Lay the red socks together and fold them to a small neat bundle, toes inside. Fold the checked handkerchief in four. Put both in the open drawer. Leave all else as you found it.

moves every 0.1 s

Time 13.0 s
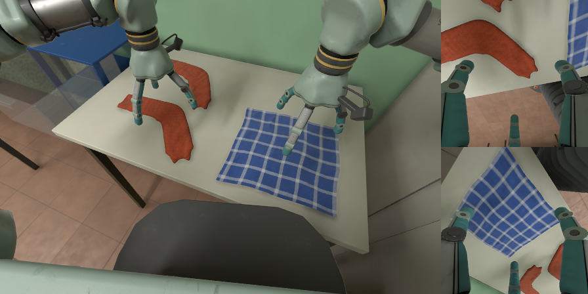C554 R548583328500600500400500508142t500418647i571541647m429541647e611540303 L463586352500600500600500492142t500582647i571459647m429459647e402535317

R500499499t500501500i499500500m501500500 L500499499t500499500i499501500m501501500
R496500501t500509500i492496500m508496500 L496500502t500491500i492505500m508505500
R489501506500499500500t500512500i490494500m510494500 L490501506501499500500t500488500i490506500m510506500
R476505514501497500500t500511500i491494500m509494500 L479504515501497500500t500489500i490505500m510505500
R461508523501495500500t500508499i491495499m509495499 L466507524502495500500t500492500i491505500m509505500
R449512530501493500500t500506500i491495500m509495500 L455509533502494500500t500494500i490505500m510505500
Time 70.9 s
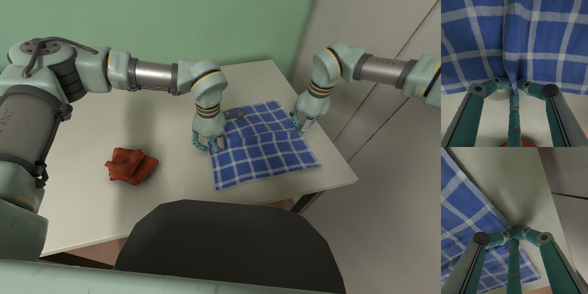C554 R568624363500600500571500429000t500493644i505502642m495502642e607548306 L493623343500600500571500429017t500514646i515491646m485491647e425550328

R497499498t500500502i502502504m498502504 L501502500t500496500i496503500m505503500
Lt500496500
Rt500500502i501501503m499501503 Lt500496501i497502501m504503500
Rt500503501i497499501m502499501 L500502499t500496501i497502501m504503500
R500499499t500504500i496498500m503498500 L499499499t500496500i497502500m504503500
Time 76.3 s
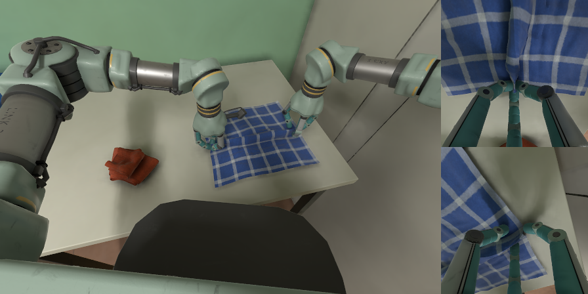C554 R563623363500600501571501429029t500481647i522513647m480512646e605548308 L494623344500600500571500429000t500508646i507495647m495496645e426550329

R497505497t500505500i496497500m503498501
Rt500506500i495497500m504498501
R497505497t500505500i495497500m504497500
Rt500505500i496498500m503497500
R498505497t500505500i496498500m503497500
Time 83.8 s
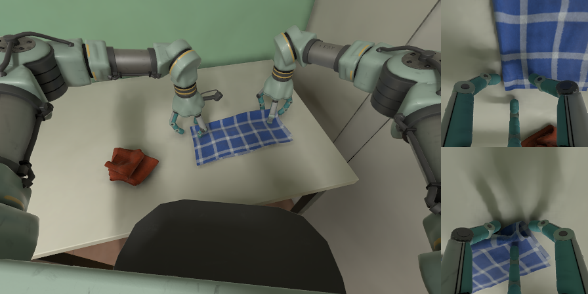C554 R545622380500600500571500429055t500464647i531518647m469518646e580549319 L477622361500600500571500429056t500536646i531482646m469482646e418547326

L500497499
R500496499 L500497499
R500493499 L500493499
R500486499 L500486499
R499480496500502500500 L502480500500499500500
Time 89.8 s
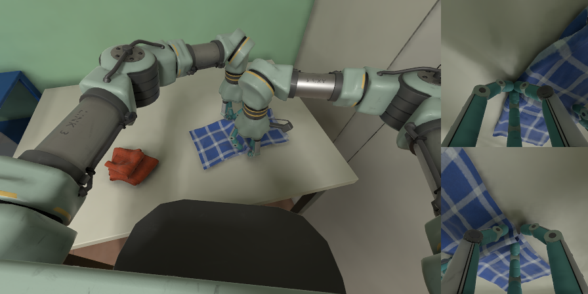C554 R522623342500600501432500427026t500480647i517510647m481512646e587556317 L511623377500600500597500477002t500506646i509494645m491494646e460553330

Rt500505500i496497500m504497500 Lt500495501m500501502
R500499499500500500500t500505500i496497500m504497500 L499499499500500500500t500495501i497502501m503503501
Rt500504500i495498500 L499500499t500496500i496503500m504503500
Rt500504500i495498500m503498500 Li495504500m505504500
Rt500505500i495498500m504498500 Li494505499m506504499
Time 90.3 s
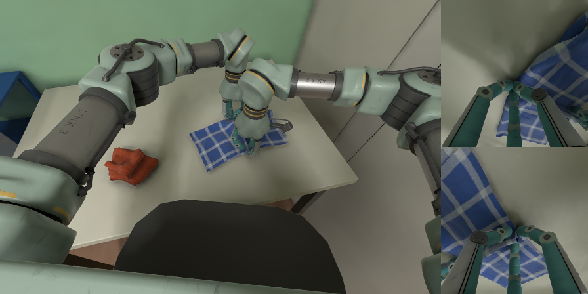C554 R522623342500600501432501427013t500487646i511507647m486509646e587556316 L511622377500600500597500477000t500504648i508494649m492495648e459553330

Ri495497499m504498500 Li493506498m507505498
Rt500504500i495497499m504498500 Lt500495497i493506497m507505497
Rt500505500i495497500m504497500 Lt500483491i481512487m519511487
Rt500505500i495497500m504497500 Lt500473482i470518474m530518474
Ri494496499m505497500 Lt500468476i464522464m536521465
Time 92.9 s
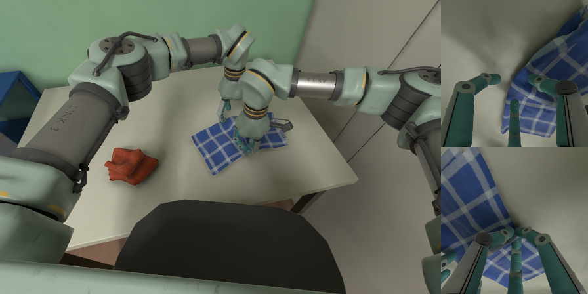C554 R522623342500600501432501427000t500491647i507505648m496506645e587556316 L510620375500600500597500477055t500535647i530483646m469482646e456550330

L499514498
L499512498
L499509498
hold
L499505499m500500501
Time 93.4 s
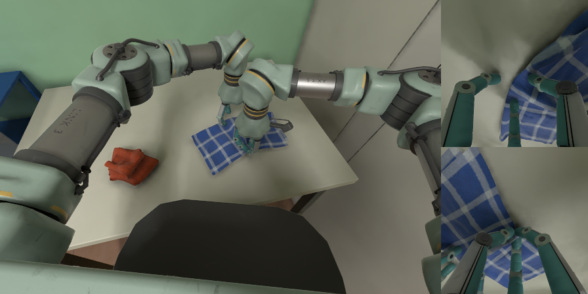C554 R522623342500600501432501427000t500491647i507505648m496506645e587556317 L510623375500600500597500477054t500535646i530483646m469482646e456553331

hold
hold
hold
L499505498t500496500i496502500m503502501
L500505497
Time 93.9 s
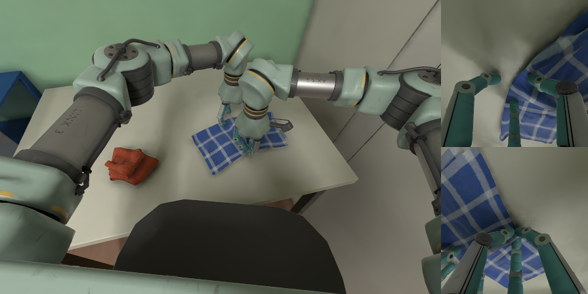C554 R522623342500600501432501427000t500491647i507505648m496506645e587556317 L510623375500600500597500477054t500535646i530483646m469482646e457553331

Lt500496500
L500505497t500496500i496502500m503502500
L499505497t500496500i496502500m503503500
L499505496i496502500
L499505496t500496501i496502501m503502501
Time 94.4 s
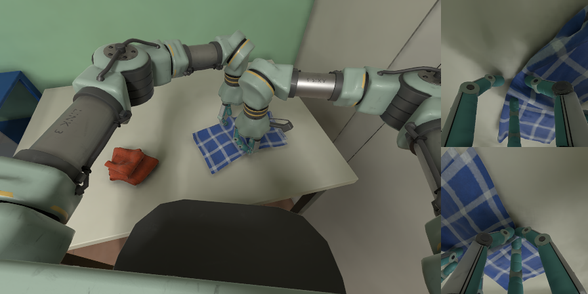C554 R522623342500600501432500427000t500491647i507505648m496506645e587556317 L511623375500600500597500477043t500529646i525486646m474484646e456553331

Li496502500m502502501
L500505496t500497501i496502500m502502501
L500505496t500496500i495503500m503503501
L499505496t500496500i496503500
L499505496t500496500i496503500m503502500
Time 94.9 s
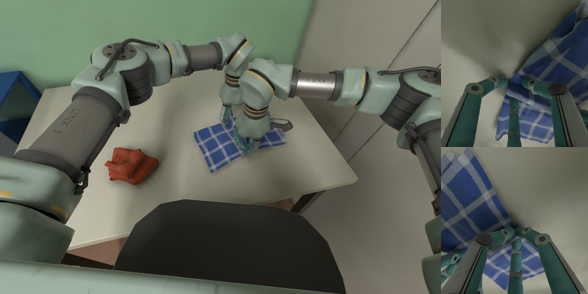C554 R522623342500600501432500427000t500491647i507505648m496506645e587556317 L511623374500600500597500477030t500522646i519489647m479487646e456553331

L499505496t500496501i496503500m503502501
L500505496t500497501i496502500m503502501
L500505496t500497501i496502500m502502501
L499505496t500496501i496502500m503503501
L499505496t500496501i496503500
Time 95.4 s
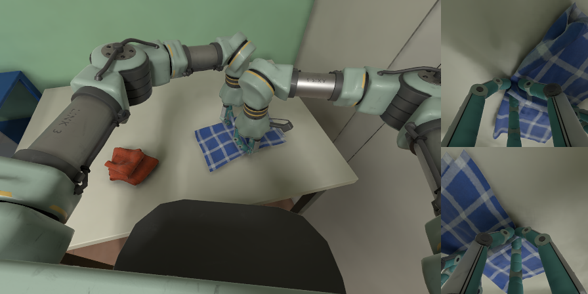C554 R522623342500600501432500427000t500491647i507505648m496506645e587556317 L512623373500600500597500477017t500515646i513492647m484490646e456553331

L499505496t500496501i496503500m503503501
L499505496t500496501i495503500m503503501
L499505496t500496500m503503500
Lt500495500i495503499m503503500
Lt500501500i495503499m504503500
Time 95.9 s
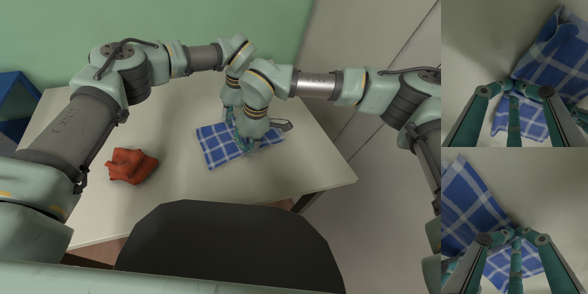C554 R522623342500600501432500427000t500491647i507505648m496506645e587556317 L512623372500600500597500477006t500509647i510494647m489493646e455552331

R499497500 L498502498t500501500i499501499
R499493500 L498498498m504503500
R499485500 L499489498t500493497i491505495m507504496
R500477499 L499478498t500483490i478512485m519511486
R500468498 L499466498t500474483i468518473m529517474
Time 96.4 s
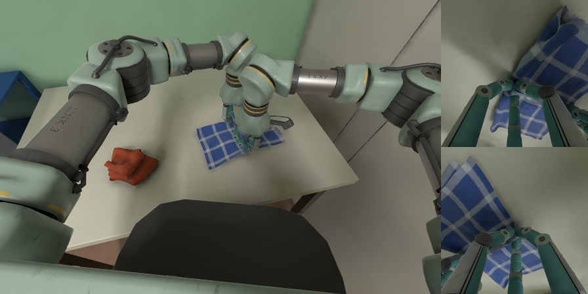C554 R522619342500600500432500427000t500491647i507505648m496506645e587554316 L511621371500600500597500477003t500509646i508496646m491495646e455550330

R500462498 L499459497t500472481i467519470m531518471
R500464498 L499463498
R500471499 L499471498
R500482499 L500482499
hold
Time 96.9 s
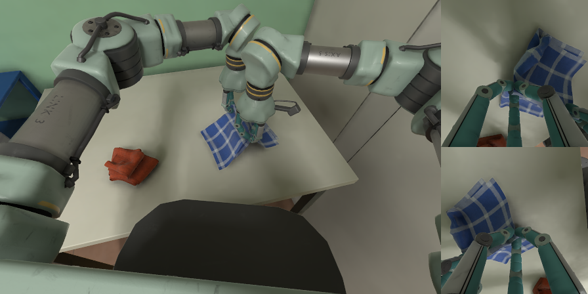C554 R522608342500600501432501427000t500491647i507505648m496506645e588546316 L511609371500600500597500477002t500508646i508495646m492495646e454542330

L500496499
hold
R499499499
hold
R499496499 L499495499
R499489499 L499489499
R500477499 L499477499
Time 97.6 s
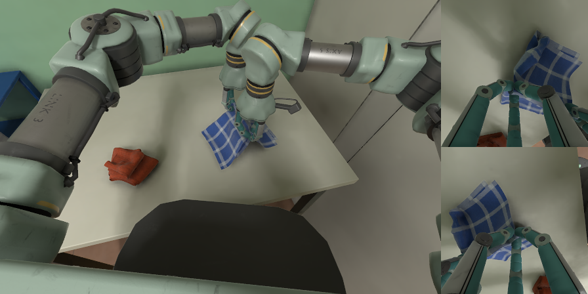C554 R522606342500600501432500427000t500491647i507505648m496506645e587545316 L511607371500600500597500477002t500508646i508495646m492495646e454541330

R500463499 L499463498
R500453499 L499452498
R499448499 L500448498
R497453498 L498453498
R494463497 L495464497
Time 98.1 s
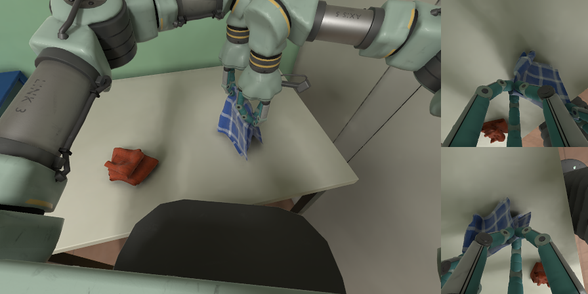C554 R522590342500600501432501427000t500491647i507505648m496506645e587534315 L511590371500600500597500477002t500508646i508495646m492495646e455531328

R489479495 L489479495
R482494493 L481494493
R475504491 L475504490e471508503
R470510489 L469510488e465510503
R465510487 L465510487
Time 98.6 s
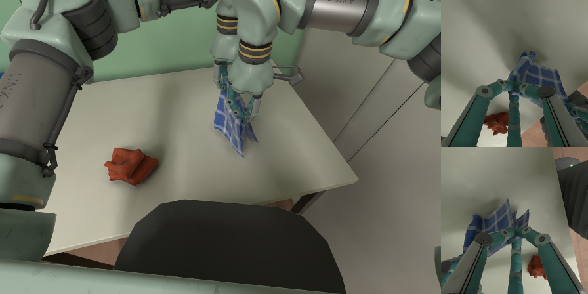C554 R516586340500600501432500427000t500491647i507505648m496506645e581531316 L506586369500600500597500477002t500508646i508495646m492495646e446529328

R463509486 L462509486
R461503486500497500500 L458503486500497500500
R460496489500494500500 L454495486500494500500
R463486494500489500500 L452486488500489500500
R468477499500484500500 L453477491500484500500
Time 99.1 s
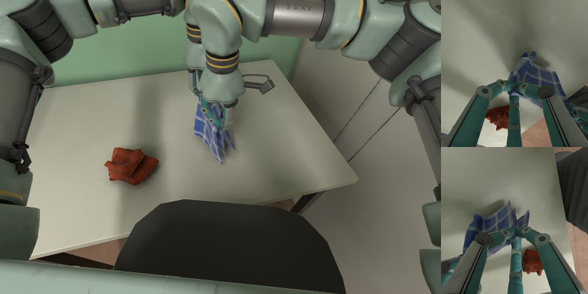C554 R500587335500600500436500423001t500491647i507505648m496506645e568532319 L488588364500600500598500482002t500508646i508495646m492495646e428528326

R477472505500480501500 L458472494499480500500
R487469509500477501500 L466469497499477500500
R496469513500476501500 L474469498499476500500
R502470516501476500500m527480473 L481470500500475501500
R505472517501476500500 L485472500500476501500
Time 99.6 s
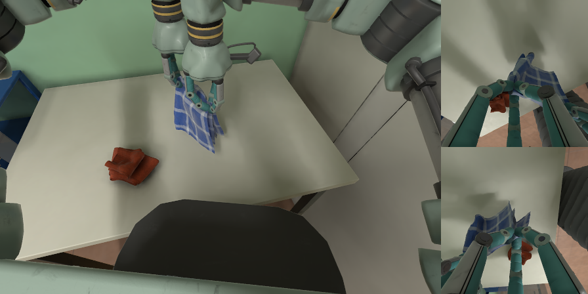C554 R494577338500600500458500409001t500491647i508504648m497506645e562522318 L475578363500600500600500509002t500508646i508495646m492495646e418523321

R506474519501476500500 L488474500500476501500
R507477519500475500500 L489477499500476500500
R507481520500475500500 L491480498500475500500
R507486520500476500500 L493485498500476500500
R507490520501477500500 L494490498500477501500
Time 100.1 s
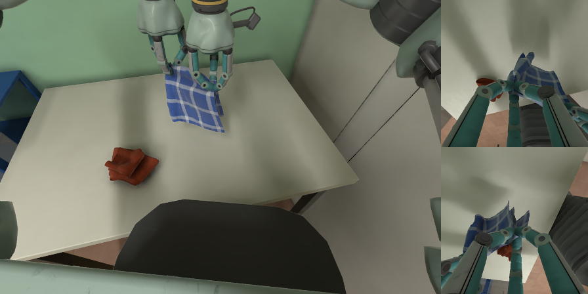C554 R496568347500600500491500400001t500491647i508504648m497506645e559515315 L470569363500600499591500541002t500508646i508495646m492495646e416518319

R506494517501480500500 L496494498500480501500
R505496513501484500500 L497497498500484500500
R503498508500489500500 L499498498501490500500
hold
L501499498500498500500
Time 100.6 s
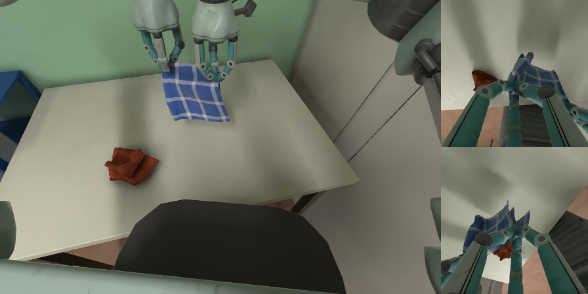C554 R498566353500600500515500401001t500491647i508504648m497507644e557514315 L468567363500600500579500562002t500508646i508495646m492495646e414518318

L501499498
hold
R502499498
hold
hold
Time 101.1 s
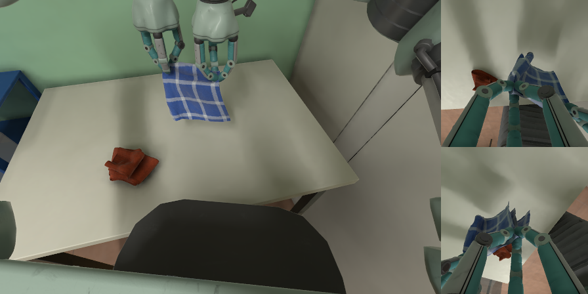C554 R498567353500600500516500401001t500491647i508504648m497507644e557514315 L468567363500600499578500562002t500508646i508495646m492495646e414518318

hold
L502499499
hold
hold
hold
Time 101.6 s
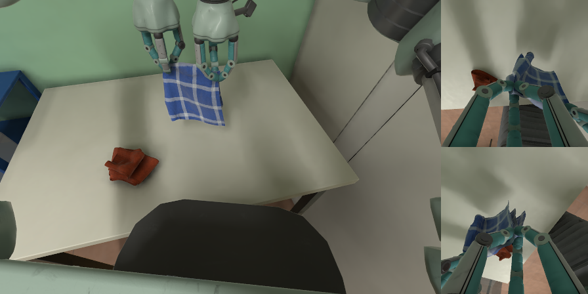C554 R498567353500600500516500401001t500491647i509503648m500507643e558514315 L468567363500600499578500562002t500508646i508495646m492495646e415518318

hold
Rm524479475
L501498498
hold
hold
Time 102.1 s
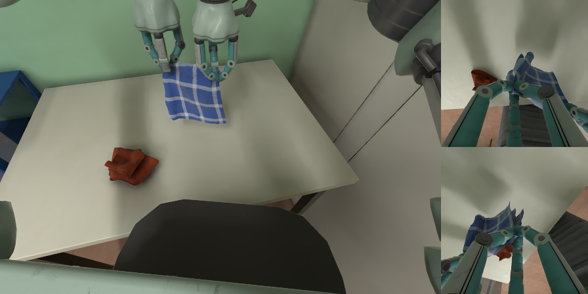C554 R498567353500600500516500401001t500491647i509503648m500507643e558514315 L468567363500600499578500562002t500508646i508495646m492495646e415518318

hold
hold
hold
hold
hold
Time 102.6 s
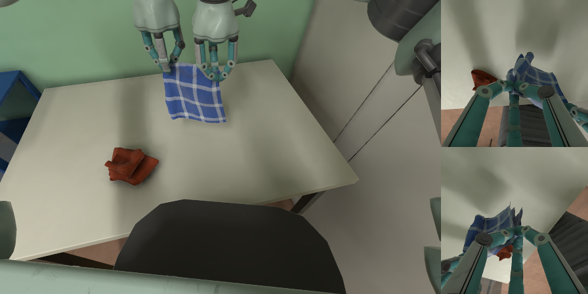C554 R498567353500600500516500401001t500491647i509503648m500507643e558514315 L468567363500600499578500562002t500508646i508495646m492495646e415518318

hold
hold
hold
hold
hold
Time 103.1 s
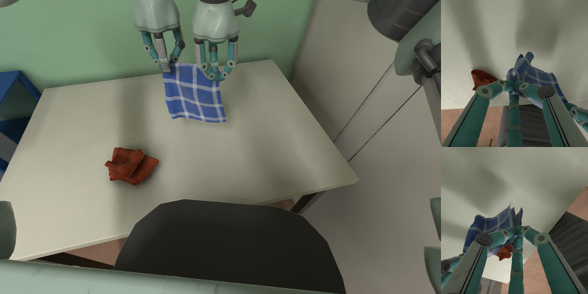C554 R498567353500600500516500401001t500491647i509503648m500507643e558514315 L468567363500600499578500562002t500508646i508495646m492495646e415518318

Ri462481465
hold
hold
hold
B499504504
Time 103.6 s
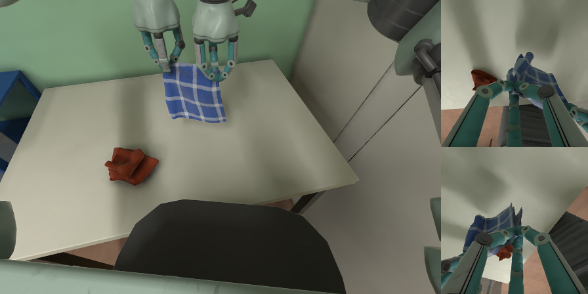C554 R498567353500600500516500401001t500491647i509503648m500507643e558514315 L468567363500600499578500562002t500508646i508495646m492495646e415518318

B497513512
B494525522
B491537531
B489547540
B486555548
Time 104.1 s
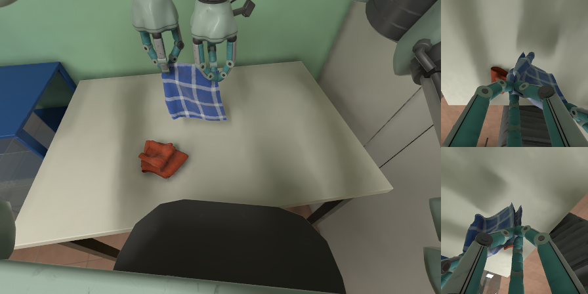C554 R497567353499600500516500401001t500491647i509502648m501507643e560514314 L468567362500600499578501562002t500508646i508495646m492495646e417518320

B484560553
B483563555
B483564556
B483564556
B484561554
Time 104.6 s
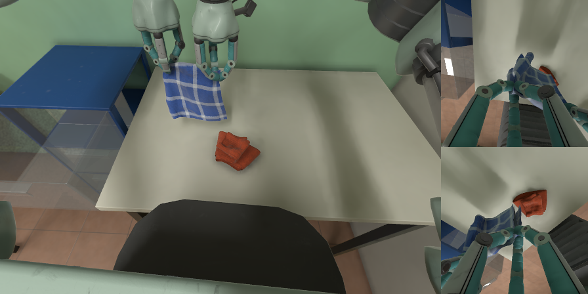C554 R498567353500600500516500401001t500492647i509502648m501507642e563514314 L468567362500600499578500562002t500508646i507495646m492495646e420518320

B485555549
Rm522479476 B487547542
B490538534
B494528524
B497516514
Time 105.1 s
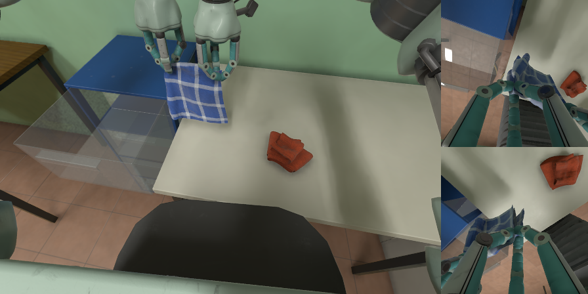C554 R499566353500600500516500401000t500492647i509502648m501507642e561514315 L470567363500600500578500562002t500508646i507495646m492495646e418518320

B499507505
B502509503
B504519505
B507531509
B509542512
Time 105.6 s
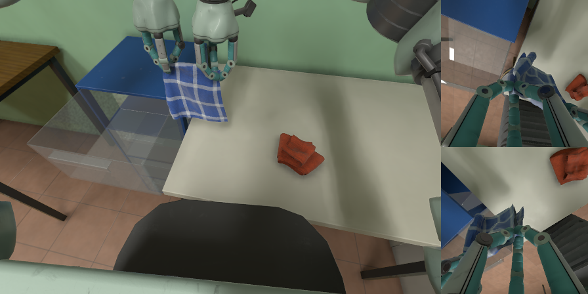C554 R497566353499600500516501401001t500492647i509501648m502507642e557515315 L468567363499600500578501562002t500508646i507495646m492495646e415518319

B510552515
Rm522480477 B511559517
B512562518
B513564518
Rm521480478 B513564519
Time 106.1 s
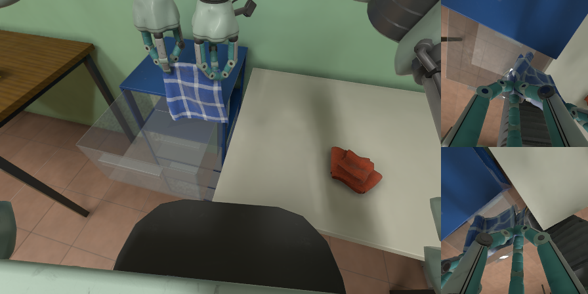C554 R498567353500600500516500401001t500492647i510501648m502507641e561514313 L468567363500600499578500562002t500508646i507495646m492495646e418518318

B512562518
B511557517
B510551515
B509543513
L504498498501500501500 B507533510
